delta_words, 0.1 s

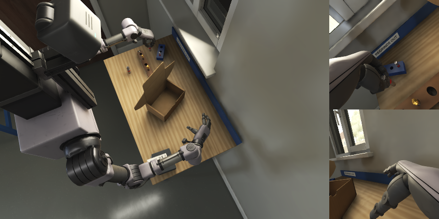R 148 1108 344, -21 60 77, 79 -35 50, 96, tips 15 -12 123, 26 105 124, 5 106 125, -16 106 122, -40 102 103. L -141 1120 904, 0 100 -1, -96 0 -28, 7, tips 15 -35 124, 21 -57 125, 5 -57 125, -12 -42 56, -28 -39 51. Base. Camera 2026, -3 93 36, 100 3 0

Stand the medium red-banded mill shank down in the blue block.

R right 0 tipaway 0t500500500i500500500r500500500 L right 46 up 2 away 3 ccw 5 close 7t502482494i499510497m500508497r500500500l500500500 B500500500
